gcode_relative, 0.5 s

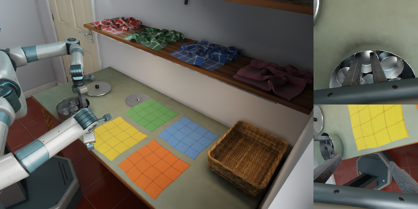R 358 -444 948, 11 60 -79, -16 -78 -61, 128. L 433 -20 810, 0 0 -100, 14 -99 0, 23. Base. Camera 229 -1222 1647, 44 68 -58, 85 -52 4

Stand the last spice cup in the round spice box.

T2 G91 G1 X-0.5 Y0.0 Z-0.8 A-0.1 B0.1 C0.0 S13.0
